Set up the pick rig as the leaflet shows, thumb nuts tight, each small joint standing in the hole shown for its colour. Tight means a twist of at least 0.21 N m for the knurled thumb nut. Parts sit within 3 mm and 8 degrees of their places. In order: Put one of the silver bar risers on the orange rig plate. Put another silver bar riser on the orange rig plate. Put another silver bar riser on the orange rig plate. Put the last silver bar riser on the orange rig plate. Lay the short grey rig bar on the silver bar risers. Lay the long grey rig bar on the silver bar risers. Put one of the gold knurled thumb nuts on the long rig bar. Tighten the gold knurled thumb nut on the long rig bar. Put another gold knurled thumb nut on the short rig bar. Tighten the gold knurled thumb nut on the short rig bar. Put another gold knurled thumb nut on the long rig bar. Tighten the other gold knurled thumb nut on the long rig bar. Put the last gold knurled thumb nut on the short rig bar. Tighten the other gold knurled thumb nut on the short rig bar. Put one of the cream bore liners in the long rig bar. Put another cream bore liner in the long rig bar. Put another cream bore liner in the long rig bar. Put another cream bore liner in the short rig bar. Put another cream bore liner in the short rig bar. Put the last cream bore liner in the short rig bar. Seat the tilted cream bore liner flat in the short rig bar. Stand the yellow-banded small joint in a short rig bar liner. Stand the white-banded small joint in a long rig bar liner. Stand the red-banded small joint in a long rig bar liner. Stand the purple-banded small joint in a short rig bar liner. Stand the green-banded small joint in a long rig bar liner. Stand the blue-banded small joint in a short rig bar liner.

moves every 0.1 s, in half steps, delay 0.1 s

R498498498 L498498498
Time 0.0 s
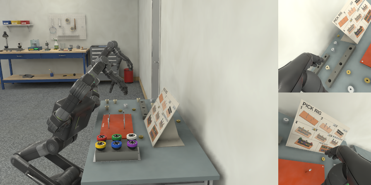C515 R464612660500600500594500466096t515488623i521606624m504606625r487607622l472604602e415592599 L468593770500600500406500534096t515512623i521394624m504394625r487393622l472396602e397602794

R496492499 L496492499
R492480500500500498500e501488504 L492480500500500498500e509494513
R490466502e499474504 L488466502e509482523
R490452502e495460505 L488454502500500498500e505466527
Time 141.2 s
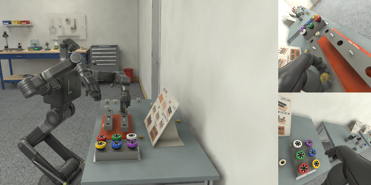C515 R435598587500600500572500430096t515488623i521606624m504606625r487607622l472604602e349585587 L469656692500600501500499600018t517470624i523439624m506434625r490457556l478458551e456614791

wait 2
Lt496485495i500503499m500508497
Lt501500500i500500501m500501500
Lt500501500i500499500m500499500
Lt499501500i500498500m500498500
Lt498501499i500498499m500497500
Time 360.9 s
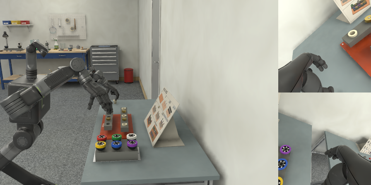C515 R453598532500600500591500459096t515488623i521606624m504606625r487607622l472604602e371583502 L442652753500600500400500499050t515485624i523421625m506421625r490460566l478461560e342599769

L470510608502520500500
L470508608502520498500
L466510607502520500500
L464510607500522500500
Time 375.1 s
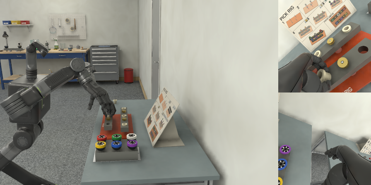C515 R454599532500600500591500459096t515488623i521606624m504606625r487607622l472604602e371583502 L445657670500600501400500500023t515470623i523432624m506432625r490457556l478458551e393588742

Lt500513501m500493500r500501504
Lt500514501r500502507l501502506
Lt500506501i500496501l501501503
Re504510501 L498494502t500500501i501496500r500500503l500500503
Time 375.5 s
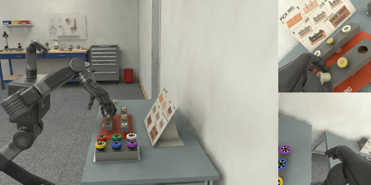C515 R453599532500600500591500459096t515488623i521606624m504606625r487607622l472604602e371583502 L445657670501600501400501500043t515484624i523427625m506425625r490459563l478460556e393588742

L498484502498500500500t500498500r500500502l500500502
L500468508t500502500i500495500m500495501r500500502
L500442518498498500500
L497450547i500498500r500500502l501500501
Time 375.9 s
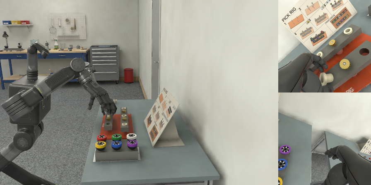C515 R454598532500600500591500459096t515488623i521606624m504606625r487607622l472604602e372585502 L445651671500600500400500500048t515484625i524421625m506422626r490459565l478460558e391586744

L496472584500496500500m500499500e439496551
L498498611500496500500e423512564
L497508619500496500500l500501501e417522563
L497508619500496500500e416528558
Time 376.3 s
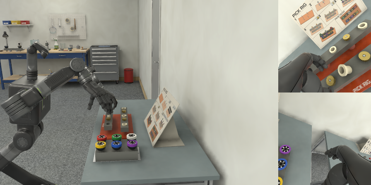C515 R453599532500600500591500459096t515488623i521606624m504606625r487607622l472604602e372585502 L445648688500600500400500497050t515485625i524421625m506421626r490459566l479460559e380586753

L497508619500496500500e414528550
L497508619500496500500e418528541
L497508617500496500500e425528533
L497508619502494500500e430526526
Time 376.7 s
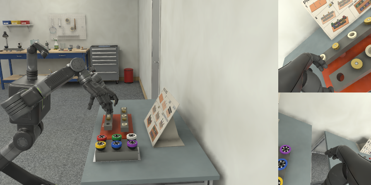C515 R453598532500600500591500459096t515488623i521606624m504606625r487607622l472604602e372584502 L444650715500600499400500494050t515486625i524421625m506421626r490459566l478461560e359594765

L497510617e437524521
L499510616500496500500e444520515
L499508616500496500500
L499508618500494500500
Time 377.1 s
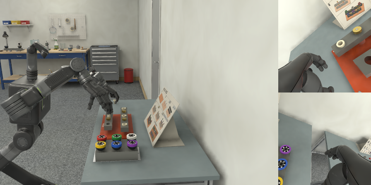C515 R453598532500600500591500459096t515488623i521606624m504606625r487607622l472604602e372584502 L444652740500600499400500491050t515486625i524421625m506421626r490459566l478461560e347598768

L497508617
L497508619502496500500
L499506616502496500500
L499508616500494500500
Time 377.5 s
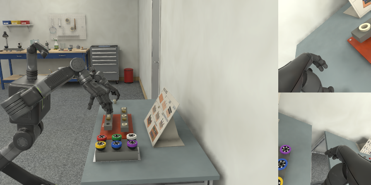C515 R453598532500600500591500459096t515488623i521606624m504606625r487607622l472604602e372584502 L444654761500600500401500488050t515486625i524421625m506421626r490459566l478461560e342600769

L498508615500494498500
L498508615
L498508615502496500500
L499506606502496500500e530492498
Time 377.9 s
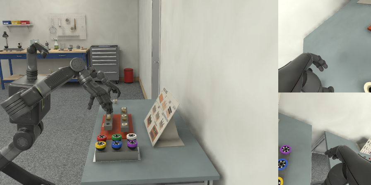C515 R453598532500600500591500459096t515488623i521606624m504606625r487607622l472604602e372584502 L443656785500600499401500485050t515486625i524421625m506421626r490459566l478461560e343601769

L498504594502496500500
L500500569
L499502545502498500500
L498500523
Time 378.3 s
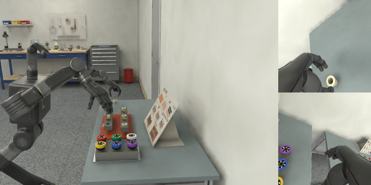C515 R453598533500600500591500459096t515488623i521606624m504606625r487607622l472604602e372584502 L443658804500600499401500483050t515486625i524421625m506421626r490459566l478461560e350600768

L498498509
hold
hold
hold
hold
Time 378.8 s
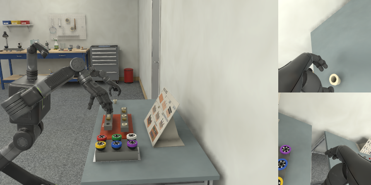C515 R453598532500600500591500459096t515488623i521606624m504606625r487607622l472604602e372584502 L443658805500600500402500483050t515486625i524421625m506421626r490459566l478461560e351601768

hold
L499498496
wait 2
L500496498
hold
L500498498
L500504498
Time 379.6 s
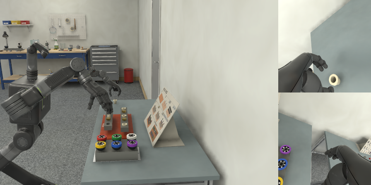C515 R453598532500600500591500459096t515488623i521606624m504606625r487607622l472604602e372584502 L443658805500600500402500483050t515486625i524421625m506421626r490459566l478461560e351601768

L500510500
L502522500
L502532500
L500540498500500502500
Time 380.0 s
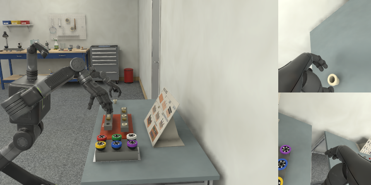C515 R453598532500600500591500459096t515488623i521606624m504606625r487607622l472604602e372584502 L444662805500600500402500483050t515486625i524421625m506421626r490459566l478461560e351601768

L500538498t500497500i500503500m500503500
L500528498t500491500i500508500m500509500
L498516500t500488500i500512500m500512500
L498506498t500488500i500512500m500513500
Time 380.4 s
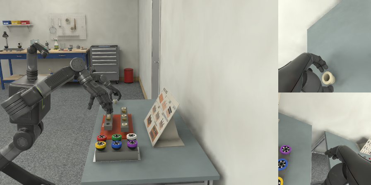C515 R453598533500600500591500459096t515488623i521606624m504606625r487607622l472604602e372584502 L444669805499600500402499483035t515478625i524428625m506428626r490459566l478461560e353603767

Lt500495500i500505501m500502500
Lt500495499i499501500m500502499r500500499l501500499
Lt501488496i499503498m500504497r500500497l501500497
Lt502483495i499507497m500508497
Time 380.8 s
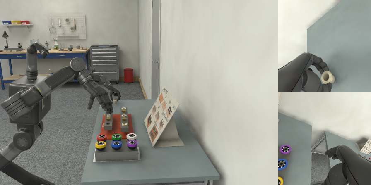C515 R453598532500600500591500459096t515488623i521606624m504606625r487607622l472604602e372584502 L444670805499600500402499483028t515475625i524431626m506432625r490459565l479461559e353604767

Lt501485495r500500497l501500497
L500496500t501484496i499510498m500509497r500500497l501499497
L500486500
L500474498500500498500r500500497l500500498
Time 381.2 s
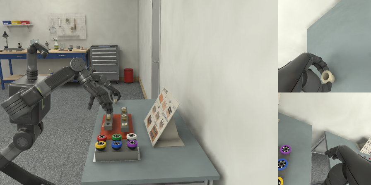C515 R453598533500600500591500459096t515488623i521606624m504606625r487607622l472604602e372584502 L444669805499600500402499482027t515474624i524432625m506433625r490460561l479460555e353603767

L497452496r500499497l500500498
L498432492
L500414478i498508498r500499497l500499498e476474505
L498406460
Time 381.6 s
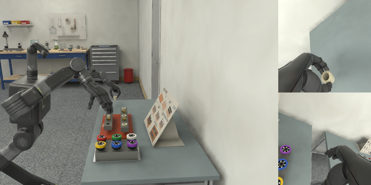C515 R453598533500600500591500459096t515488623i521606624m504606625r487607622l472604602e372584502 L444659804500600500402500482027t515474624i524432625m506433625r490459559l479460553e351602768

L497414433
L497434413r500499499l500499499
L498458398
L499476392
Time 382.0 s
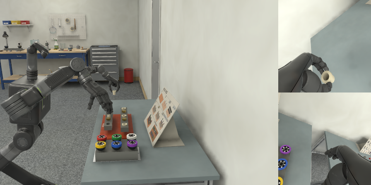C515 R453598532500600500591500459096t515488623i521606624m504606625r487607622l472604602e372584502 L443644790501600500402501482027t515474624i523432625m506433625r490458557l478459551e344599769

L498490388
L499494384
L499498384
L499498384m499508498r500499499l500499500
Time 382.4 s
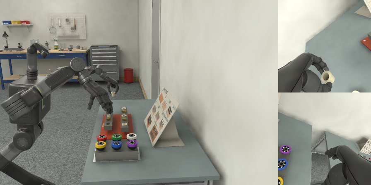C515 R453598532500600500591500459096t515488623i521606624m504606625r487607622l472604602e372584502 L443642763500600500402501482027t515474624i523432625m506433625r490458557l478459551e341599769

Re500502500 L498500386e520484496
L498500386
L500496386
L500500386
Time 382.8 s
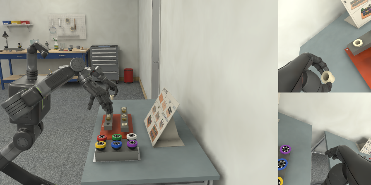C515 R453598532500600500591500459096t515488623i521606624m504606625r487607622l472604602e372585502 L443642743501600500402501482026t515474624i523432625m506433625r490457556l478458551e345597768

L498500386
L498498386e559468480
L498498386
L497500393
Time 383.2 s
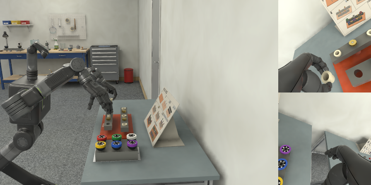C515 R453598532500600500591500459096t515488623i521606624m504606625r487607622l472604602e372585502 L443642719500600500402500482026t515474624i523432625m505433625r490457556l478458551e355592766

L497516413
L498530439
L498532468
L498526488
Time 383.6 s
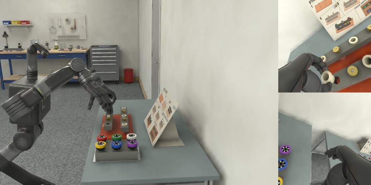C515 R454599532500600500591500459096t515488623i521606624m504606625r487607622l472604602e372585502 L443647702500600500402500482026t515474624i523432625m505433625r490457556l478458551e369589760

L498512498
L498502500
hold
Lt500484496
hold
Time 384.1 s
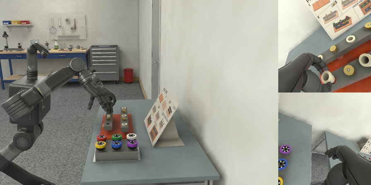C515 R453598532500600500591500459096t515488623i521606624m504606625r487607622l472604602e372585502 L443649702500600500402500482026t515474624i523432625m505433625r490457556l478458551e370590760

hold
L498500502
L499500504
hold
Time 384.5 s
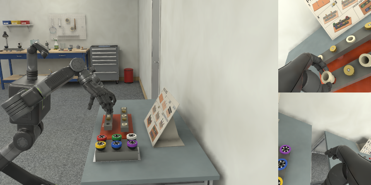C515 R453598532500600500591500459096t515488623i521606624m504606625r487607622l472604602e372585502 L443649702500600500402500482027t515474624i523432625m506433625r490457556l478458551e369590760

hold
hold
L498500500
L498504498
L498508498
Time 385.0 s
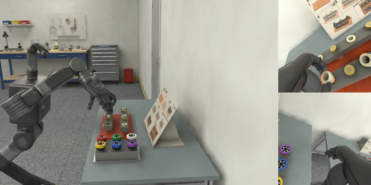C515 R453598532500600500591500459096t515488623i521606624m504606625r487607622l472604602e372585502 L443649702500600500402500482027t515474624i523432625m506433625r490457556l478458551e369590760

L498510498
L498508500e502498498
L498508500e504498497
L498506500e504500497
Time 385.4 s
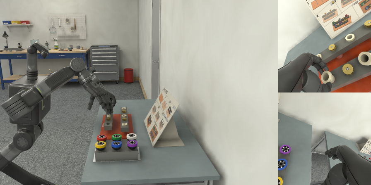C515 R454598532500600500591500459096t515488623i521606624m504606625r487607622l472604602e372585502 L443651702500600500402500482027t515474624i523432625m505433625r490457556l478458551e370590760

L498508500e502502500
L498508500
L498510500
L498510500
